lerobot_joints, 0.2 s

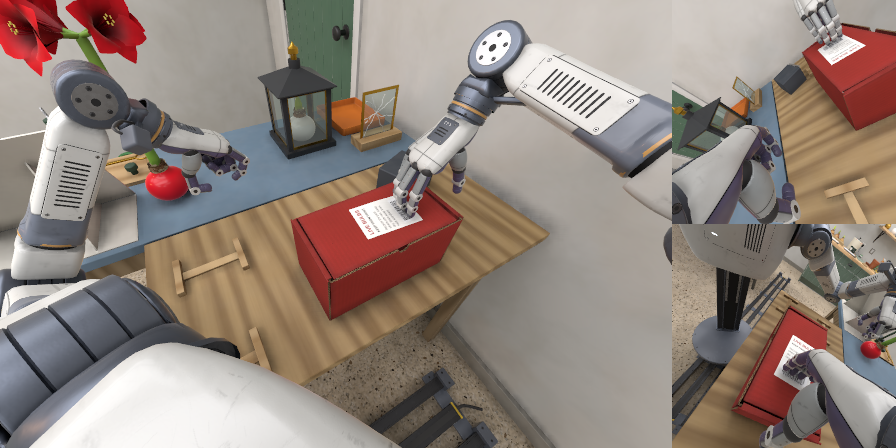R joints 99 -2 -87 54 125 -101 -82, 515 75 968, 6 -16 -98, -82 56 -14, 90, tips 15 -6 124, 21 99 125, 4 99 126, -12 100 122, -27 98 106. L joints -15 58 58 127 88 -101 -4, 344 441 959, 1 0 -100, -94 34 -1, 25, tips 16 -19 107, 17 -75 107, 6 -43 74, -10 -40 66, -21 -39 59. Torso joints 576. Base. Head 32 47. Camera 118 41 1286, 58 35 -74, 52 -85 0
{"right_j1.pos": 99.0, "right_j2.pos": -2.1, "right_j3.pos": -87.0, "right_j4.pos": 53.7, "right_j5.pos": 125.1, "right_j6.pos": -100.6, "right_j7.pos": -82.4, "right_grip.pos": 93, "right_thumb_x.pos": 15.0, "right_thumb_y.pos": -5.5, "right_thumb_z.pos": 124.4, "right_index_x.pos": 21.1, "right_index_y.pos": 99.2, "right_index_z.pos": 125.4, "right_middle_x.pos": 4.4, "right_middle_y.pos": 99.1, "right_middle_z.pos": 125.7, "right_ring_x.pos": -12.5, "right_ring_y.pos": 99.7, "right_ring_z.pos": 121.9, "right_little_x.pos": -27.3, "right_little_y.pos": 98.2, "right_little_z.pos": 105.5, "left_j1.pos": -15.4, "left_j2.pos": 58.4, "left_j3.pos": 57.8, "left_j4.pos": 127.2, "left_j5.pos": 87.7, "left_j6.pos": -101.0, "left_j7.pos": -4.0, "left_grip.pos": 26, "left_thumb_x.pos": 16.2, "left_thumb_y.pos": -19.5, "left_thumb_z.pos": 106.6, "left_index_x.pos": 16.8, "left_index_y.pos": -74.7, "left_index_z.pos": 107.3, "left_middle_x.pos": 6.3, "left_middle_y.pos": -43.4, "left_middle_z.pos": 73.7, "left_ring_x.pos": -9.6, "left_ring_y.pos": -40.4, "left_ring_z.pos": 65.9, "left_little_x.pos": -21.5, "left_little_y.pos": -39.3, "left_little_z.pos": 59.2, "t1.pos": 575.7, "forward.pos": 0.0, "left.pos": 0.0, "turn_left.pos": 0.0, "pan.pos": 31.5, "tilt.pos": 47.4}

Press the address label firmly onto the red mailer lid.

{"right_j1.pos": 98.7, "right_j2.pos": -1.2, "right_j3.pos": -86.4, "right_j4.pos": 58.9, "right_j5.pos": 125.1, "right_j6.pos": -98.5, "right_j7.pos": -78.5, "right_grip.pos": 93, "right_thumb_x.pos": 15.1, "right_thumb_y.pos": -5.4, "right_thumb_z.pos": 124.4, "right_index_x.pos": 21.1, "right_index_y.pos": 99.2, "right_index_z.pos": 125.4, "right_middle_x.pos": 4.4, "right_middle_y.pos": 99.3, "right_middle_z.pos": 125.6, "right_ring_x.pos": -12.4, "right_ring_y.pos": 99.8, "right_ring_z.pos": 121.9, "right_little_x.pos": -27.5, "right_little_y.pos": 99.9, "right_little_z.pos": 105.2, "left_j1.pos": -15.4, "left_j2.pos": 58.4, "left_j3.pos": 57.8, "left_j4.pos": 127.1, "left_j5.pos": 87.6, "left_j6.pos": -101.0, "left_j7.pos": -4.1, "left_grip.pos": 26, "left_thumb_x.pos": 16.4, "left_thumb_y.pos": -19.1, "left_thumb_z.pos": 106.3, "left_index_x.pos": 16.8, "left_index_y.pos": -74.7, "left_index_z.pos": 107.2, "left_middle_x.pos": 6.3, "left_middle_y.pos": -43.4, "left_middle_z.pos": 73.8, "left_ring_x.pos": -9.6, "left_ring_y.pos": -40.4, "left_ring_z.pos": 65.4, "left_little_x.pos": -20.9, "left_little_y.pos": -38.6, "left_little_z.pos": 58.8, "t1.pos": 575.7, "forward.pos": -0.2, "left.pos": 0.1, "turn_left.pos": 0.0, "pan.pos": 31.4, "tilt.pos": 47.4}
